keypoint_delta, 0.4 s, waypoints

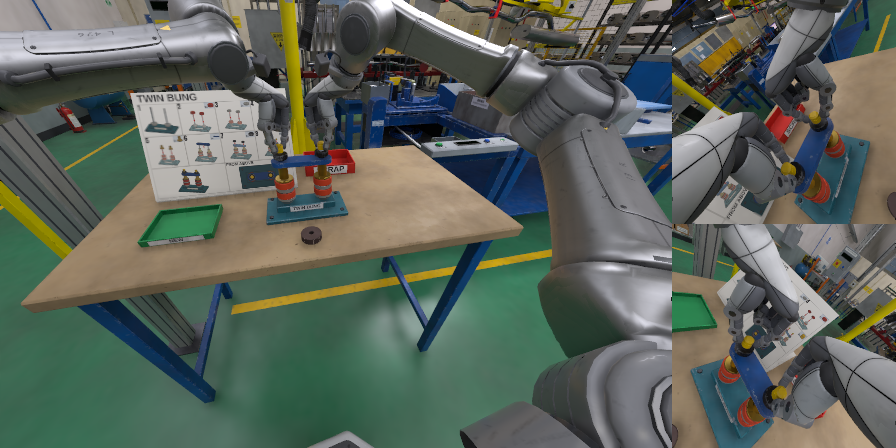R -36 186 547, 0 100 0, -64 0 77, 9, tips 16 32 134, 17 67 135, 7 48 68, -11 46 61. L -134 185 526, 0 100 0, -38 0 -93, 9, tips 16 -32 134, 17 -66 136, 7 -49 68, -11 -46 60. Base. Camera 371, 0 63 78, 100 0 0

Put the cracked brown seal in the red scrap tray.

R507477480497501476474498518t497483500i499518500m500498510r500497509 L491474495497501491502501508t499506500i499492500m500502506r500503510 B500500500
